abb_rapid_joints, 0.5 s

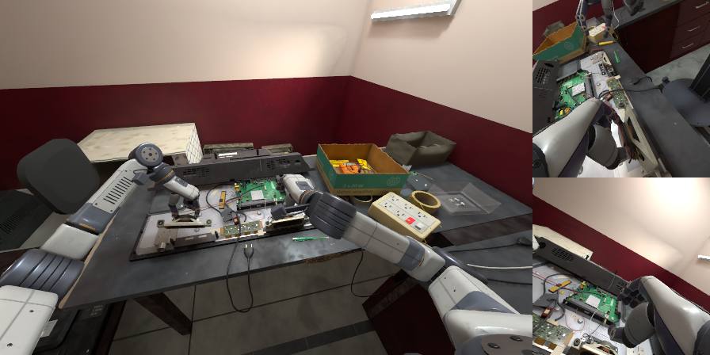R joints 34 44 -40 139 11 -82 64, 511 -142 186, 46 18 -87, 89 -4 46, 46, tips 15 16 124, 21 77 125, 4 77 125, -12 78 122, -27 80 109. L joints 62 28 -47 71 87 -104 -46, 556 170 107, -29 18 -94, 1 98 18, 23, tips 14 -20 124, 15 -71 126, 6 -45 63, -10 -43 56, -22 -42 51. Torso joints 618. Base. Camera 134 -17 581, 76 -15 -63, -19 -98 0
T_ROB_R: MoveAbsJ [33.8,43.5,-40.1,139.3,10.6,-82.3,63.8], vmax, fine, tool0;
T_ROB_R: g_MoveTo 46.1;
T_ROB_R: Set_thumb [15.2,16.2,124.2];
T_ROB_R: Set_index [21.0,77.3,125.4];
T_ROB_R: Set_middle [4.0,77.4,125.2];
T_ROB_R: Set_ring [-12.4,78.1,121.7];
T_ROB_R: Set_little [-27.3,80.2,108.8];
T_ROB_L: MoveAbsJ [61.8,28.0,-46.7,71.2,87.4,-103.8,-46.3], vmax, fine, tool0;
T_ROB_L: g_MoveTo 22.8;
T_ROB_L: Set_thumb [14.4,-20.4,124.1];
T_ROB_L: Set_index [14.9,-71.0,125.6];
T_ROB_L: Set_middle [6.3,-45.4,62.5];
T_ROB_L: Set_ring [-9.9,-42.9,56.2];
T_ROB_L: Set_little [-21.8,-41.8,51.2];
Set_torso [617.9];
Set_base [0.0,0.0,0.0];

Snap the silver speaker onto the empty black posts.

T_ROB_R: MoveAbsJ [35.0,44.2,-44.8,139.2,12.7,-82.9,57.3], vmax, fine, tool0;
T_ROB_R: g_MoveTo 46.0;
T_ROB_R: Set_thumb [15.4,16.8,124.2];
T_ROB_R: Set_index [21.0,76.9,125.5];
T_ROB_R: Set_middle [4.1,77.6,125.0];
T_ROB_R: Set_ring [-12.5,77.9,121.7];
T_ROB_L: MoveAbsJ [64.0,23.2,-50.6,52.3,100.5,-108.6,-48.8], vmax, fine, tool0;
T_ROB_L: g_MoveTo 8.2;
T_ROB_L: Set_thumb [19.1,-63.4,107.1];
T_ROB_L: Set_index [22.5,-27.0,105.4];
T_ROB_L: Set_middle [6.3,-44.6,63.0];
T_ROB_L: Set_ring [-10.0,-43.1,56.1];
T_ROB_L: Set_little [-21.2,-40.9,51.9];
